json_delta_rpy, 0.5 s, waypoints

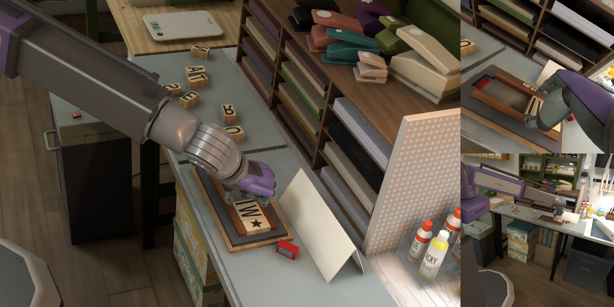R 604 -483 807, 4 23 -97, 99 -16 0, 27, tips 15 14 122, 15 80 123, 7 33 75, -8 29 70, -17 31 61. Base. Camera 75 -1214 1613, 43 66 -61, 87 -49 8

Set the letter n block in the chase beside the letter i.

{"arm": {"position": {"x": 25.7, "y": 65.9, "z": 20.0}, "rotation": {"roll": -0.5, "pitch": 0.3, "yaw": 0.0}, "grip": 0.37, "thumb": {"thumb_x": 0.1, "thumb_y": -2.2, "thumb_z": 0.0}, "index": {"index_x": 0.0, "index_y": 5.0, "index_z": 0.0}, "middle": {"middle_x": 0.0, "middle_y": 3.7, "middle_z": 10.0}, "ring": {"ring_x": -1.0, "ring_y": 2.0, "ring_z": 6.2}, "little": {"little_x": -0.2, "little_y": 1.0, "little_z": 8.0}}, "base": {"forward": -0.2, "left": 0.0, "turn_left": 0.0}}
